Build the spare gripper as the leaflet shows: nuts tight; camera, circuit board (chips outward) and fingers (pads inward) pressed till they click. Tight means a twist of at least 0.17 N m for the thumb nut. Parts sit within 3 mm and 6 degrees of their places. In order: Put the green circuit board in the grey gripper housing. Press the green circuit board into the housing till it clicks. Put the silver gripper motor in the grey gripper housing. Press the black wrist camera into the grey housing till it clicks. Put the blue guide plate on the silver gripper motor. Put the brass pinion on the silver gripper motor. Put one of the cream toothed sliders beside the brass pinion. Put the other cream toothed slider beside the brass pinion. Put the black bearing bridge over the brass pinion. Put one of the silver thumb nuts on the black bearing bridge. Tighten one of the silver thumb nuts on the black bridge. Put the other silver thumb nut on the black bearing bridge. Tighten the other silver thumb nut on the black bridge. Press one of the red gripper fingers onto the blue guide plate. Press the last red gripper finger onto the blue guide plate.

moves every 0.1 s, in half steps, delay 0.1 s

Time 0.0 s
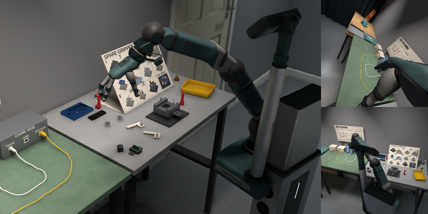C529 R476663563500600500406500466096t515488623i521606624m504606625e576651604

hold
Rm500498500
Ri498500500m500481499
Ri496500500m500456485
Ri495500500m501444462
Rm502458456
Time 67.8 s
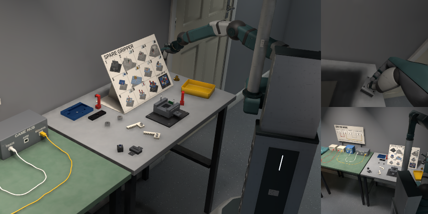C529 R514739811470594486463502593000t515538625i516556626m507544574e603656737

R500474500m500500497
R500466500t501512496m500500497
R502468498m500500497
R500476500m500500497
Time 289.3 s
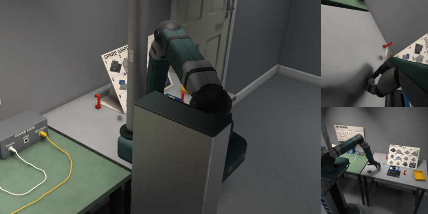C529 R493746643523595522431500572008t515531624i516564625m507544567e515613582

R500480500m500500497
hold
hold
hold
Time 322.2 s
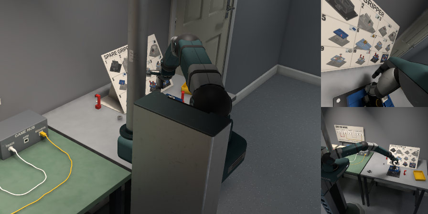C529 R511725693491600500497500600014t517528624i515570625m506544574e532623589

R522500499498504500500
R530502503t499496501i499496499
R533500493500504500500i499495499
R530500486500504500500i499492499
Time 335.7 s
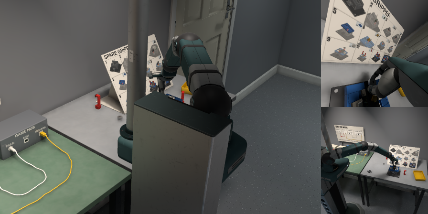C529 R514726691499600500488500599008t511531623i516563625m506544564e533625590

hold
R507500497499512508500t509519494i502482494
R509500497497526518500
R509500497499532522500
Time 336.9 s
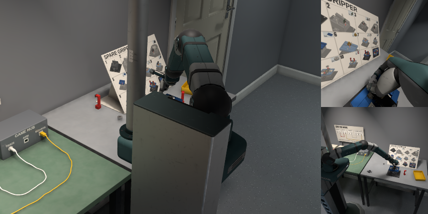C529 R514726691468594510530500595006t517534623i516564625m506545563e534622589

Rt502511496i501485495
Rt501504499i501495499
Rt500499500i500501500
Rt500497500i500503500
Rt500495500i499504500
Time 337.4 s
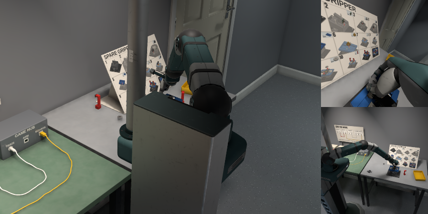C529 R514726691467594510530500595009t517532623i516567626m506545563e534622589

Rt498491500i499505499m500499505
Rt498492501m500499506
Ri500502500m500500506
R498498502500498498500m500500506
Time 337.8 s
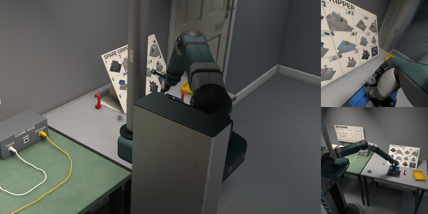C529 R515726691467594510531501595019t516524624i515572625m506544567e535621589

R498498502499488492500m500500506
R498498502496478483500i500499500
R498498502495474477500
R498498502495472477500
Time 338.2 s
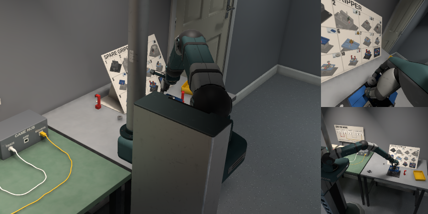C529 R515726691475597506521500598021t515522624i516572625m506544574e534622589

R496500501497470477500
R496500501497470477500
R496498501499470478500
R496498501501470478500
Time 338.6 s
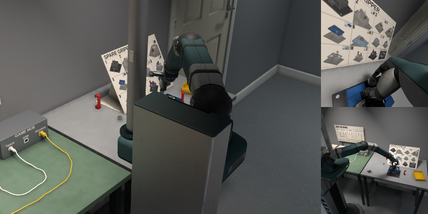C529 R515726691491600500499500600021t515522624i516571625m506544574e533624590

R496500499503470478500
R496500499503470478500
R496500499505470479500
R496500497505470479500
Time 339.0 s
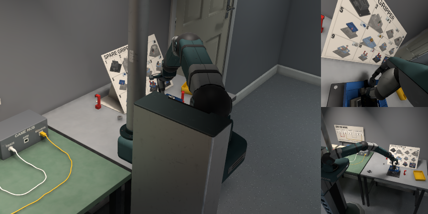C529 R515726691506600502477500597021t515522624i516571625m506544574e532625590

R496500497507470479500
R496500497507470479500
R496500497509470479500
R496502497511474481500
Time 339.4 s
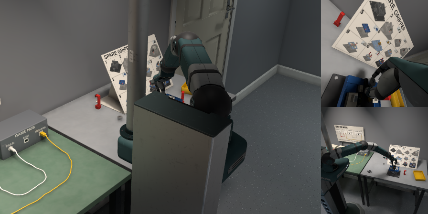C529 R515726691520597510457500590021t516522624i516571625m506544574e531624589

R498502498508484489500
R500502498503494494500
Rt499500500
R500502500500500500500t499505500i499495500
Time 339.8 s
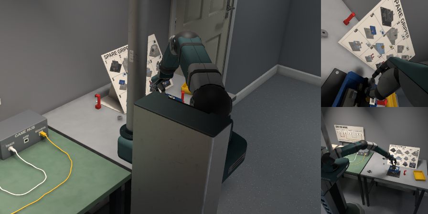C529 R515725691526595517448500585020t515522624i516571625m506544574e531623589

Rt500505500
Ri500495500
Rt501505500i501495500
Ri500499500
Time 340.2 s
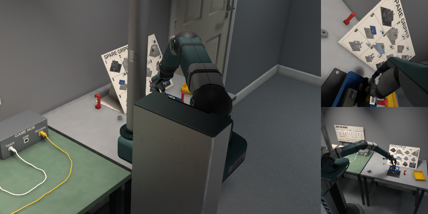C529 R515725691526595516448500585014t515526624i515567626m506544574e531623589

Rt501505500
Rt501505500
Rt500505500
Rt500506500
Rt500502499i500497499
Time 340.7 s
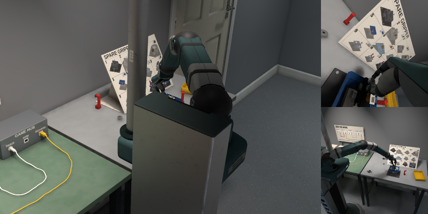C529 R515725691526595516448500585010t515530625i515567626m506544574e531623589

Rt501509497i501490497m500500499
Rt502516494i503482495m500500497
R500502500500502502500t503522492i504478493
R500500500495512509500m500500497
R502500502491522517500t502520493m500500497
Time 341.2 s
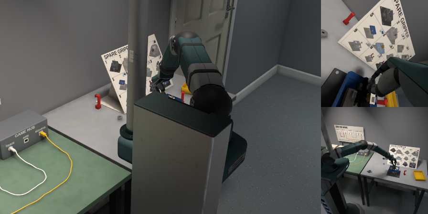C529 R515726691525595516449500586007t515532624i516565625m507544571e531623589

R502500502491528521500m500500497
R502500502491530521500t503520493m500500497
R504500503493530521500t504517495i502483495m500500497
R504500501493530521500t504511497i500489497m500500497
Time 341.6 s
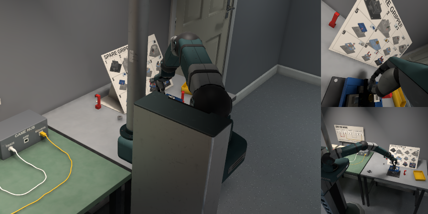C529 R515726691513599505467500595007t513532624i516564625m507544568e532625589

R504500501495530521500t505509498i500492498m500500497
R506500501497528520500t506511497i500490497m500500497
R506500499498518514500t506514496i501488496
Rt507516495i502486496m500501498
